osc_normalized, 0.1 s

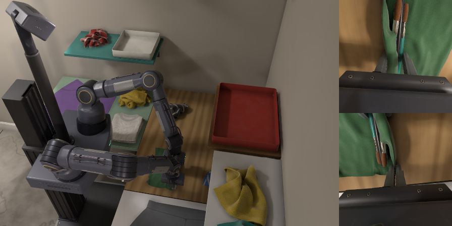R 532 -57 769, 4 13 -99, 100 -5 3, 2. L 514 58 765, 0 0 -100, -100 6 0, 31. Base. Camera 681 -927 2154, -13 70 -70, 99 16 -2

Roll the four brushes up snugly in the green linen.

[-0.005, -0.001, 0.007, 0.003, -0.026, 0.000, 0.93, 0.000, 0.000, 0.000, 0.000, 0.000, 0.000, 0.43, 0.000, 0.000, 0.000]
